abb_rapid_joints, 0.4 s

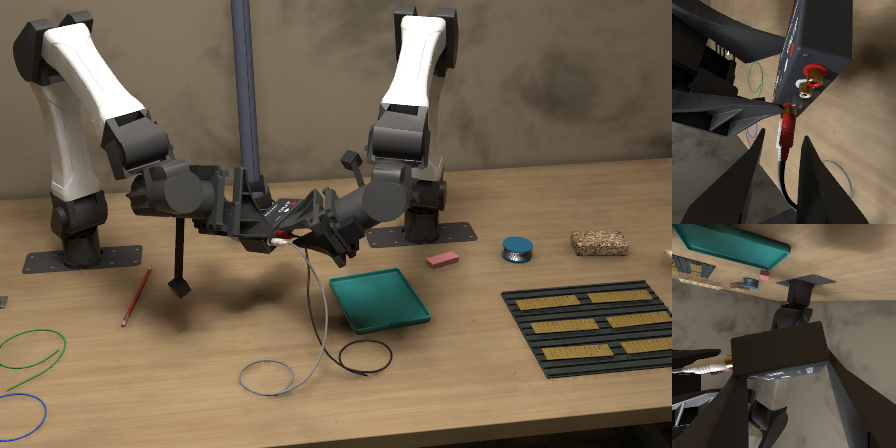R joints 34 -4 123 35 22 -85, 247 -6 137, -38 86 -33, -80 -49 -35, 65. L joints 22 5 110 45 34 25, 290 46 158, -12 -84 -53, 7 52 -85, 31. Camera 1382 -46 789, -86 12 -49, 14 99 0
T_ROB_R: MoveAbsJ [33.5,-3.5,123.1,35.4,21.5,-85.2], vmax, fine, tool0;
T_ROB_R: g_MoveTo 64.6;
T_ROB_L: MoveAbsJ [21.6,5.3,110.0,44.5,34.2,24.6], vmax, fine, tool0;
T_ROB_L: g_MoveTo 31.0;

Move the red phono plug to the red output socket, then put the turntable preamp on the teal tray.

T_ROB_R: MoveAbsJ [33.6,-3.5,123.2,35.4,21.5,-85.2], vmax, fine, tool0;
T_ROB_R: g_MoveTo 54.6;
T_ROB_L: MoveAbsJ [21.8,5.1,111.2,43.8,34.5,25.6], vmax, fine, tool0;
T_ROB_L: g_MoveTo 0.0;
